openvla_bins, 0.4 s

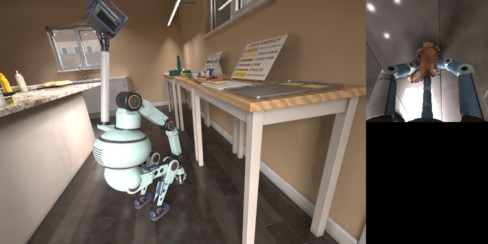R -22 549 1531, 9 94 32, 89 7 -45, 37, tips 0 -25 146, 25 15 145, -22 14 145. Base. Camera 1028, -9 -94 -32

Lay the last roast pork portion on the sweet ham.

127 114 123 128 128 128 40 128 129 128 128 128 128 129 128 128 128 128 128
